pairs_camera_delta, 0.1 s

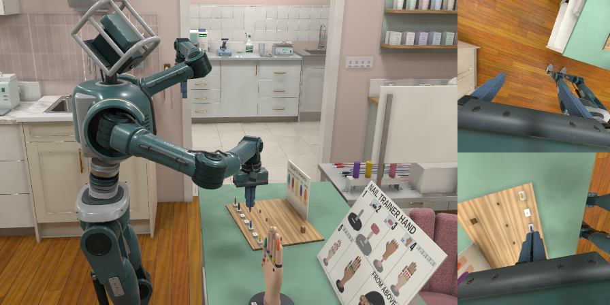R 72 173 1541, -1 94 34, -97 8 -25, 2. L -202 -268 2021, -1 94 33, 16 33 -93, 110. Base. Camera 801, 1 -94 -33

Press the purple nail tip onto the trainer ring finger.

R: position x=+5 y=-4 z=-55 rotation rx=-0.3 ry=-0.1 rz=+0.4 grip=-2 | L: position x=+0 y=+0 z=+0 | base forward=+0 left=+0 turn_left=+0.0
